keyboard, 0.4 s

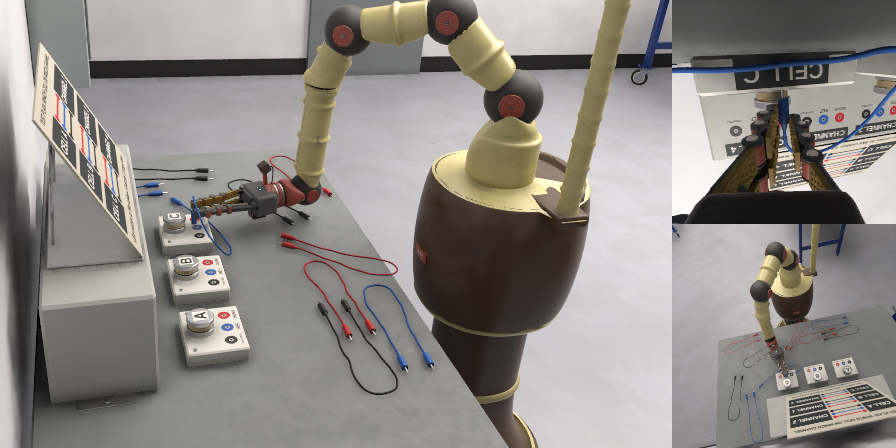R -251 841 1571, -86 2 -51, 51 0 -86, 11. Base. Camera 1736, 4 48 88, 100 -8 0

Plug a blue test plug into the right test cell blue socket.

> d4 r7 w7 i2 l2 x11
